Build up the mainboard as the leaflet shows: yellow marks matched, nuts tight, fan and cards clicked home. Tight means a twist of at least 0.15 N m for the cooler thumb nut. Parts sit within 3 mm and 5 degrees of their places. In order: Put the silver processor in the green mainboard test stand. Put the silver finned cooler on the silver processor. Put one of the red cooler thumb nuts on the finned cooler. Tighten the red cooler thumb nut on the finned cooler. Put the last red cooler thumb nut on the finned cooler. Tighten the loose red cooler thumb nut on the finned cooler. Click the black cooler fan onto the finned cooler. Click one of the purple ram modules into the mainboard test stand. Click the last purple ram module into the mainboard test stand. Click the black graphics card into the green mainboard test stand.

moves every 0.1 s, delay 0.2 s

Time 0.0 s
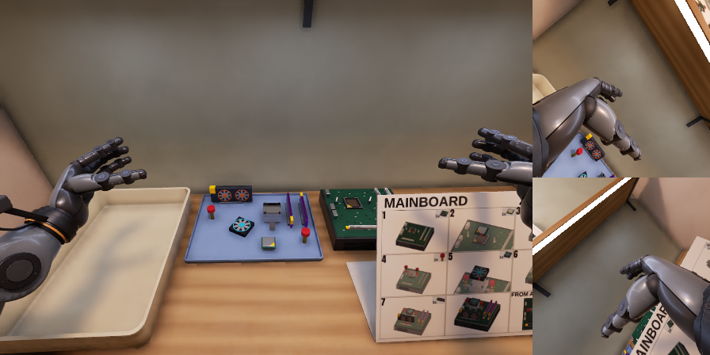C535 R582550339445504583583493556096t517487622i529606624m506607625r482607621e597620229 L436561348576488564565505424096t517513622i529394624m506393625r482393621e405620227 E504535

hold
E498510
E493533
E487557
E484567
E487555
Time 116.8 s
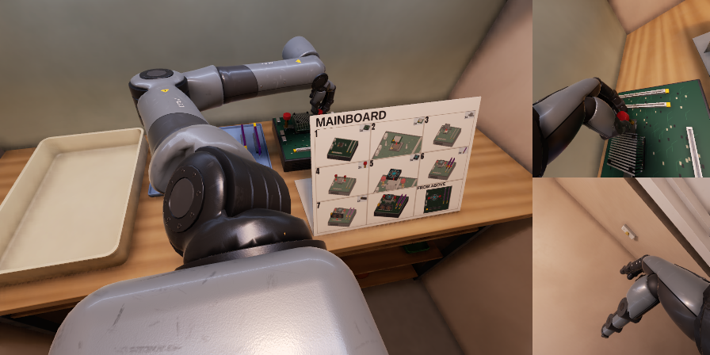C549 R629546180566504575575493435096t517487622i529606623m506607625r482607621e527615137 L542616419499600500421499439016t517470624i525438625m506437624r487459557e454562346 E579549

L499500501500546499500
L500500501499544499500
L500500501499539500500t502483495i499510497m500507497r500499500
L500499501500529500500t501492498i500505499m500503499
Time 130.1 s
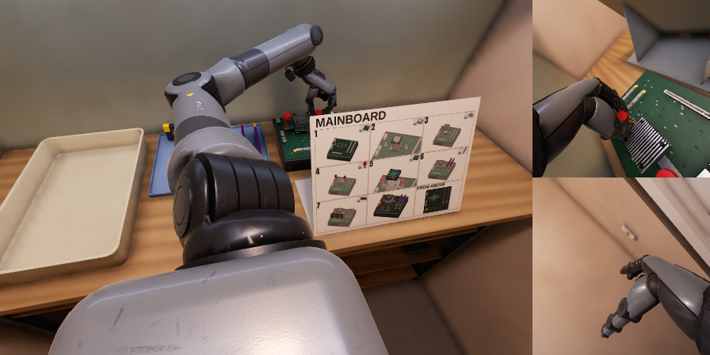C549 R629546179566504575575493435096t517487622i529606623m506607625r482607621e526615137 L541617419500600501402500522016t517470624i525437625m506437624r486458556e473566354 E579549

L500499500499501500500t500501500
L500499500500490500500t500501500i500498500m500498500
L500500500500478501500t500502500i500498500m500497500e474498493
L500500499499468500500t500506500i501493500m500494500r500501502
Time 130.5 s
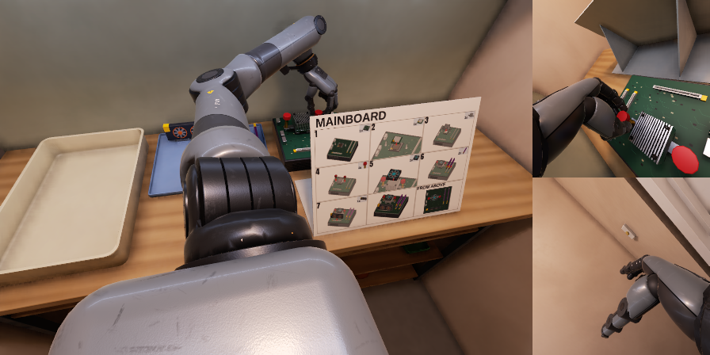C549 R629546179566504575575493435096t517487622i529606623m506607625r482607621e526615137 L541617419500600500407500537019t517472624i525436625m506436625r486458556e477566355 E579549

L500500499499461500500t500505500i501493499m500496500r500501505
L500500500500456500500t500502500i500496499r500502507e463486486
L500500500500455500500i500500499m500499500r500502506e470487487
L501500499500456499500i500501500r500501505e480508488
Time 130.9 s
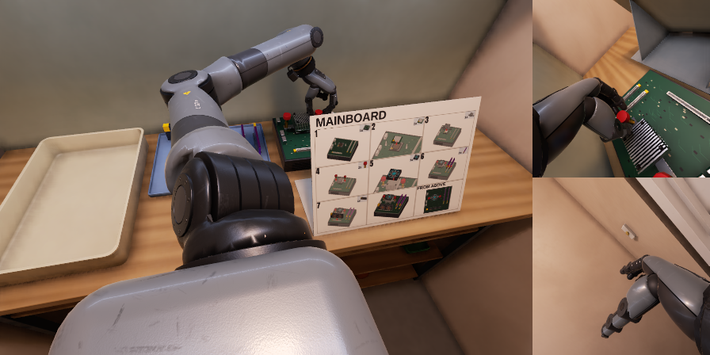C549 R629546180566504575575493435096t517487622i529606624m506607625r482607621e527615137 L541616420499600500401499484031t517477624i526429625m506431624r487459560e460563349 E579549

L502500499501456499500i500501500e489525489
L502501500501455500500
L501500501500453500500r500500501
L501500501500449500500
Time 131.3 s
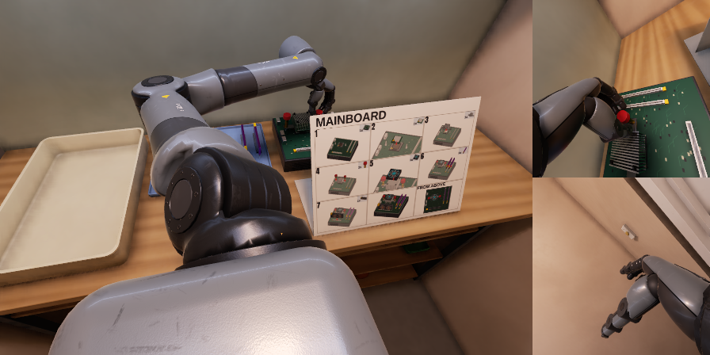C549 R629546180566504575575493435096t517487622i529606623m506607625r482607621e527615137 L542616419500600499426500432030t517476624i526429624m506430625r487460565e454566346 E579549

L501501501500445501500
L501500501500443501500
L500500501500441501500e544498518
L499499501500446502500t499494500i500504500m500505500
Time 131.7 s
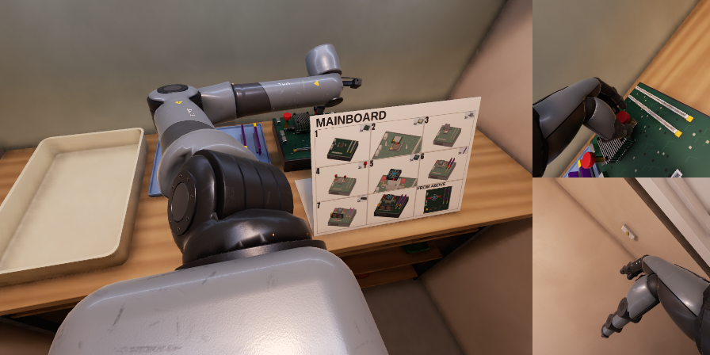C549 R629546180566504575575493435096t517487622i529606623m506607625r482607621e527615137 L542617419501600499493499400030t517476624i526430624m506430625r487460566e461570348 E579549

L498498501500456502500
L499498501500468501500t500495500i500504500m500505500
L499499500499479501500t500499500i500504500m500505500
Li500504500m500505500
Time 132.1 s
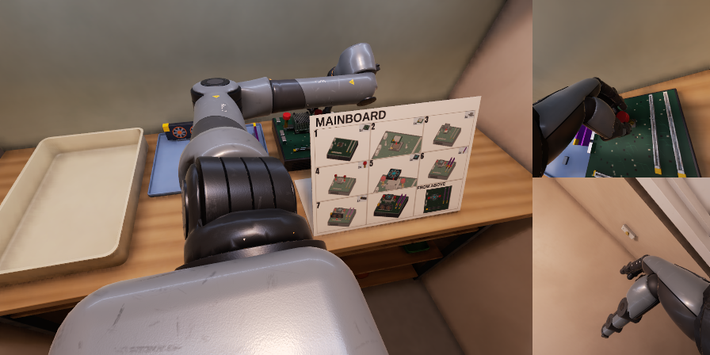C549 R629546179566504575575493435096t517487622i529606623m506607625r482607621e526615137 L542616420502600500566499425023t517473624i525432624m506433625r487460566e478570354 E579549

L499500500500503501500i500504500m500501500
L500500500500515500500i500504500e485493499
L500499500500526500500i500502500
L500500499500538500500t501491498i500502499m500505498
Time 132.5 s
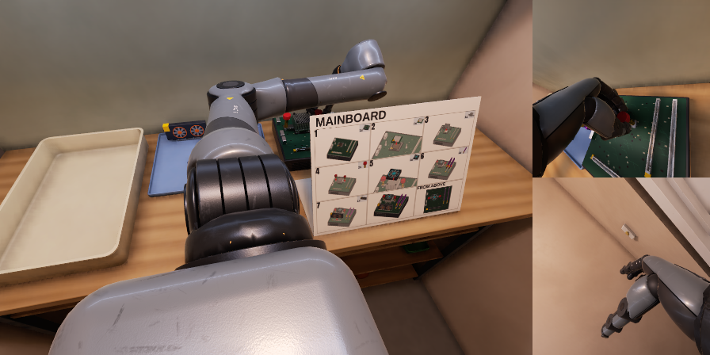C549 R629546180566504575575493435096t517487622i529606623m506607625r482607621e526615137 L541616420501600500577499436019t516473624i525437625m506437625r487460566e483571355 E579549

L500500499500550500500t501484496i500505498m500508497r500500497
L500500499500556500500t501479493i499508497m500510496
L499500499500558499500t501481494i499509497r500500497e459501482
L499500500500556499500r500500497
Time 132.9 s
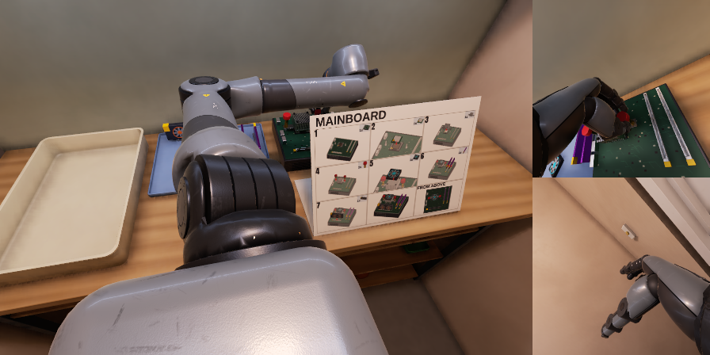C549 R629546180566504575575493435096t517487622i529606623m506607625r482607621e526615137 L542616420500600499531499405017t517471624i525437624m506437624r487460566e469568352 E579549

L499499500501553499500r500500497e478496489
L499499500501549499500r500500497e487489495
L499499500500546499500
L499499500500544499500t500482494r500499497
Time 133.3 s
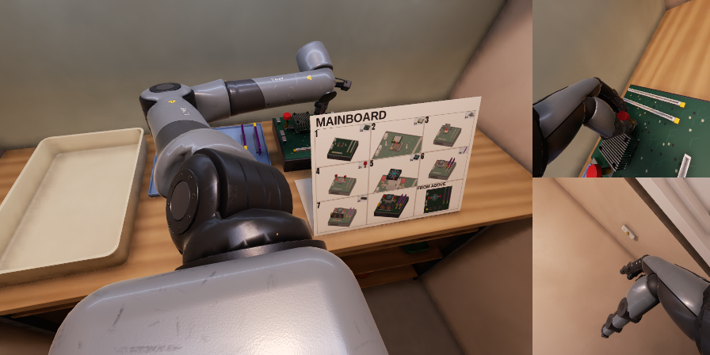C549 R629545180566504575575493435096t517487622i529606623m506607625r482607621e527615137 L542617419500600499450499413016t517470624i525438624m506438624r487460561e455568346 E579549

L499500501500544499500
L499500501500545500500
L499500501500546500500r500499499
L500500501500543499500
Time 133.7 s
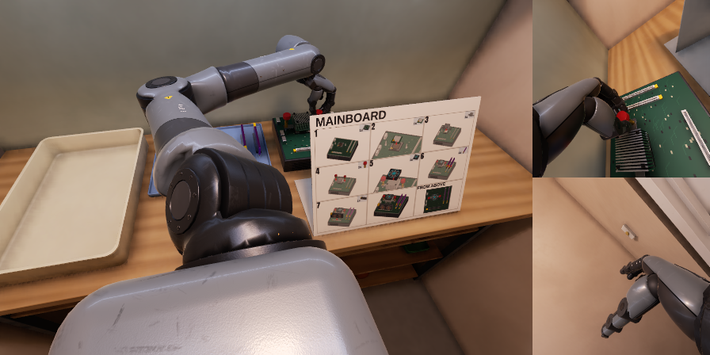C549 R629546180566504575575493435096t517487622i529606624m506607625r482607621e527615137 L542616419500600500407500464016t517470623i525438624m506438624r487459558e457566347 E579549

L500500501500537499500t500486496i499507498m500508497
L500499500500527500500t500494499i500503499m500503499
L500499500499516500500t500501500i500499500m500499500r500501500
L500499500499504500500t500501500m500499500
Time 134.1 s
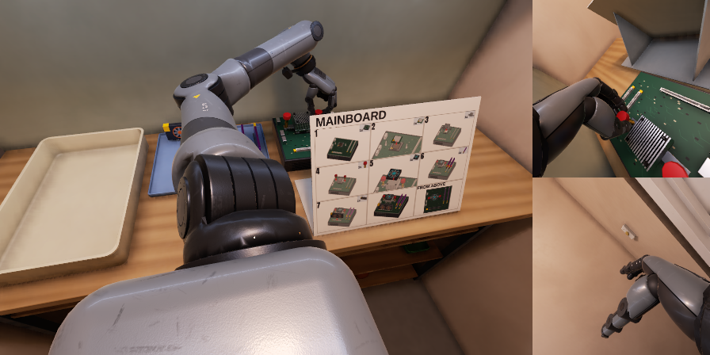C549 R629546179566504575575493435096t517487622i529606623m506607625r482607621e527615137 L541616419501600501405500530016t517470623i525437624m506437624r487458557e475567354 E579549

L500499500500493501500t500501500i500498500m500498500
L500500500500480501500t500502500i500498500m500498500e476497494
L500500500500470500500t500505500i500495500m500494500r500500501
L499500499500462500500i500495500m500495500r500500505
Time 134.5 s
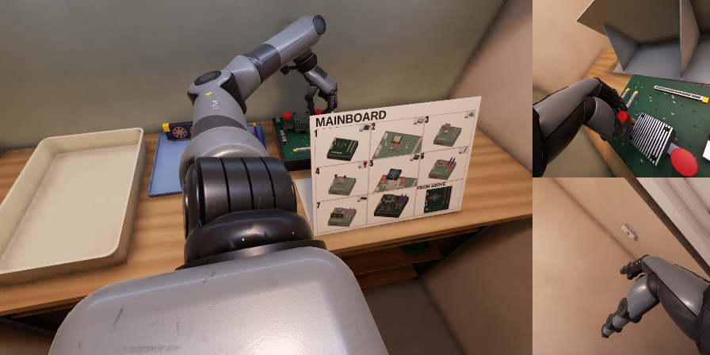C549 R629546180566504575575493435096t517487622i529606623m506607625r482607621e526615137 L541616419500600500406500533020t517472624i525435625m506436625r487459557e476567354 E579549

L500500500500456500500i500497500r500500507
L500500500500454499500t500501500r500501506e468496485
L501499499500455499500r500500504e478510486
L501500499500455499500r500500503
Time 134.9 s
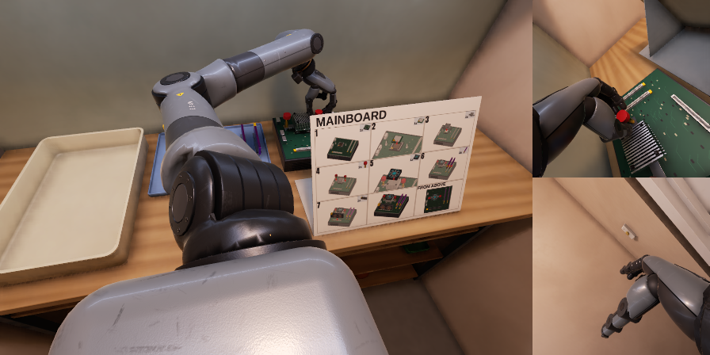C549 R629545180566504575575493435096t517487622i529606623m506607625r482607621e527615137 L541616420499600500404499471030t517477624i526430625m506430625r487460563e457564348 E579549

L501500500500454500500t500499500
L501501500500453501500
L502500501501450501500
L501500501501446501500
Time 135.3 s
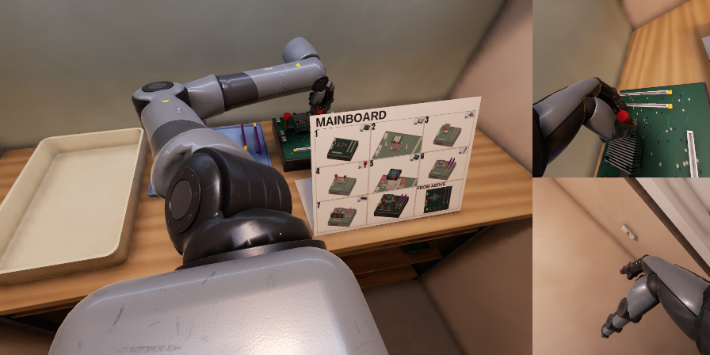C549 R629545180566504575575493435096t517487622i529606623m506607625r482607621e527615137 L541616419500600499438499422030t517477624i526430625m506430625r487460566e454567345 E579549

L500500501500443501500
L500500502500441501500e543496518
L500499502500445501500t500494500i500505500m500505500
L499498501500455502500
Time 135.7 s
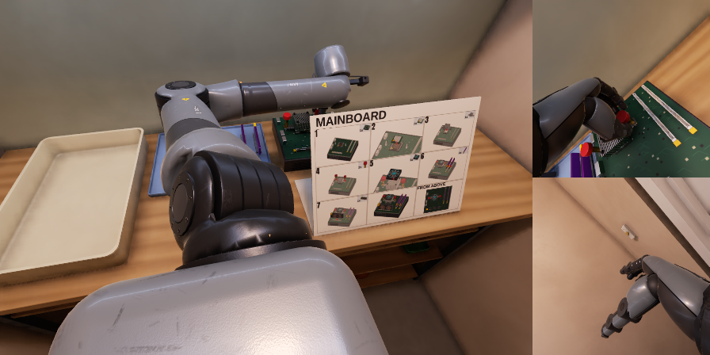C549 R629545180566504575575493435096t517487622i529606623m506607625r482607621e527615137 L542617419501600499513499401029t517476624i526430625m506430625r487460567e464569350 E579549

L499498500500467502500i500505500m500506500
L499498500500478501500t499500500i500505500m500506500
L499499500500488500500i500505500m500506500
Lt500497499i500501500m500501499
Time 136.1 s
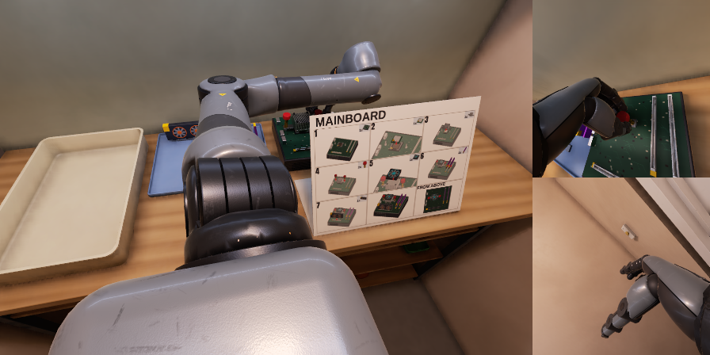C549 R629546179566504575575493435096t517487622i529606624m506607625r482607621e526615137 L541616420501600500572499431020t517472624i525435625m506435625r487460567e480569355 E579549

L500500500499499501500t501489497i500502499m500502498r500500499
Lt502483495i500505498m500505497r500500497
L499499500500500500500t503479494i499508498m500508497
L499499500t503481494i499508497r500500497
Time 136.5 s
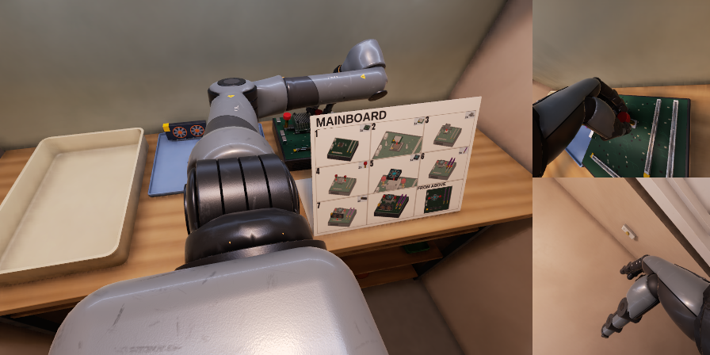C549 R629545180566504575575493435096t517487622i529606623m506607625r482607621e527615137 L542616420501600500580499440018t516472624i525437625m506437625r487460566e484570355 E579549

Lr500500497
L499499500500502500500r500500497
L500499500500507500500m500508497r500500497
L500499500501515500500
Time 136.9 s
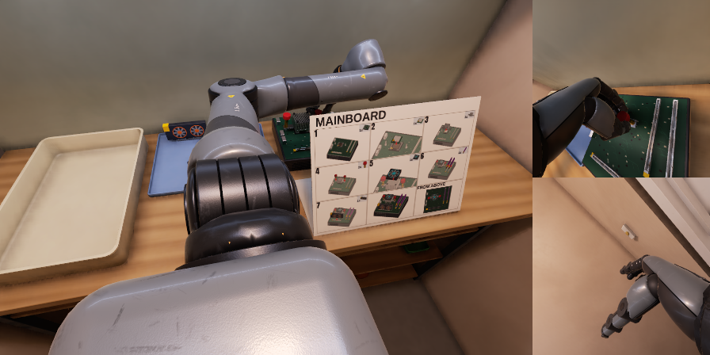C549 R629546179566504575575493435096t517487622i529606623m506607625r482607621e527615137 L542616420501600500580499440016t516470623i525438624m506438624r487460562e484570355 E579549

L500499500501525500500r500499497e475490497
L500499500500536500500
L500500500500548499500
L500500500500556499500r500499499
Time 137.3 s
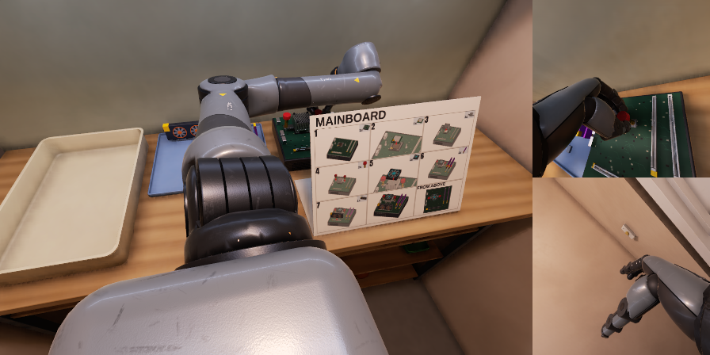C549 R629546180566504575575493435096t517487622i529606623m506607625r482607621e526615137 L542616420500600500564500423016t517470623i525437624m506438624r487459559e478568355 E579549

L500500500500558500500e459502482
L500500500501557500500
L499499500501553499500e477498488
L499499500500549499500e487487495
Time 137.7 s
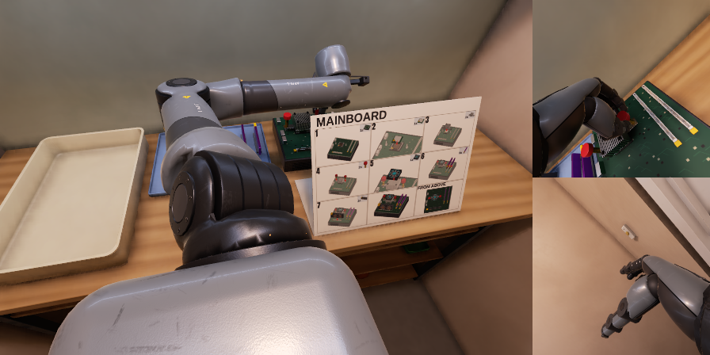C549 R629545180566504575575493435096t517487622i529606623m506607625r482607621e527615137 L542616419500600499490499400016t518470623i525437624m506438624r487458557e460567349 E579549

L499500500500546499500
L499500500500544499500
L500500500500544500500t500483495r500499499
L500500500500545500500
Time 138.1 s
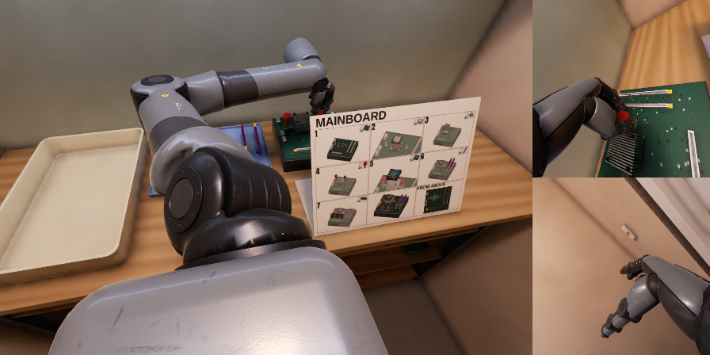C549 R629546180566504575575493435096t517487622i529606624m506607625r482607621e526615137 L542617419500600500425500434016t518470623i525437624m506438624r487458557e454564346 E579549

L500500500499546499500
L500500500499543499500
L500500500499538500500
L500499500500528500500
